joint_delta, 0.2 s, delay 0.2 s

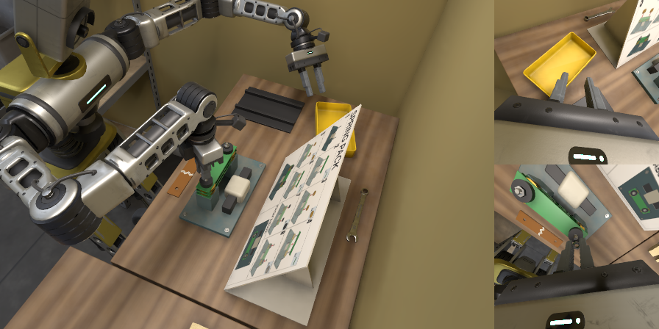R joints 106 24 -87 96 -74 98 -160, 417 -58 148, 0 0 -100, 80 -60 0, 12. L joints 96 67 -92 76 -59 56 -43, 578 360 118, 52 -50 -69, -69 -72 1, 32. Torso joints 359. Base. Camera 686 -518 823, -21 59 -78, 93 36 2

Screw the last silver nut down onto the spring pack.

R496494487500494486490488 L493508496516489458527500 T501 B500500500
